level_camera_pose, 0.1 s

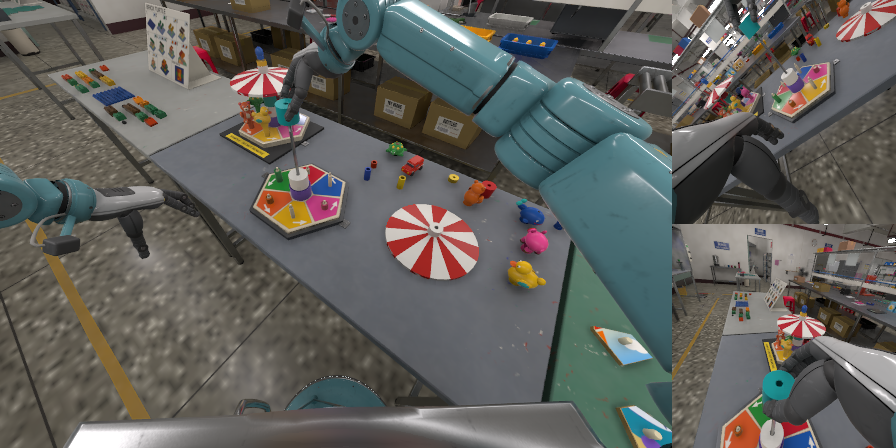R -99 220 471, -53 83 -15, -26 0 97, 38, tips 16 19 124, 21 72 125, 4 72 125. L -342 375 270, 0 100 0, -47 0 -88, 96, tips 15 12 123, 21 -106 124, 4 -106 125. Base. Camera 485, 0 79 61, 100 0 0
R475555368447583485474500597038t500500500i500500500m500500500 L414594317500600500453500412096t500500500i500500500m500500500 B500500500

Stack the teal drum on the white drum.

R475560368447583485474500596023t503528493i499481495m501489496
